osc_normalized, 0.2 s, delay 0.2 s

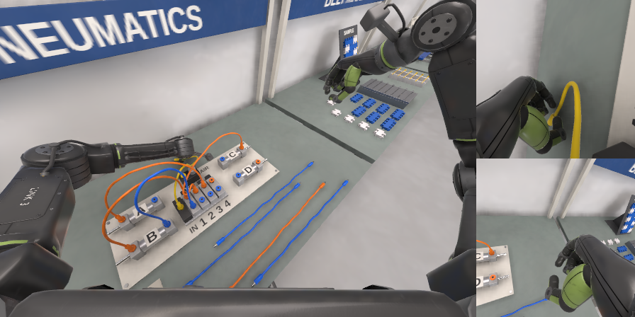R 519 -252 1209, 0 26 -97, 100 0 0, 7, tips 17 31 107, 18 63 108, 7 43 74, -10 40 66, -22 39 59. L 583 271 857, -4 47 -88, -100 -4 3, 7, tips 18 -31 106, 18 -63 108, 6 -44 74, -10 -40 66, -21 -39 60. Base. Head 0 50. Camera 102 -1 1443, 64 0 -77, 0 -100 0

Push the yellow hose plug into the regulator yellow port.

[0.000, 0.000, 0.000, 0.000, 0.000, 0.000, 0.85, 0.000, 0.000, 0.000, 0.000, 0.000, 0.000, 0.000, 0.000, 0.000, 0.000, 0.000, 0.000, 0.000, 0.000, 0.000, 0.006, 0.008, -0.004, 0.000, 0.000, 0.000, 0.86, 0.000, 0.000, 0.000, 0.000, 0.000, 0.000, 0.000, 0.000, 0.000, 0.000, 0.000, 0.000, 0.000, 0.000, 0.000, 0.000, 0.000, 0.000, 0.000, 0.000]
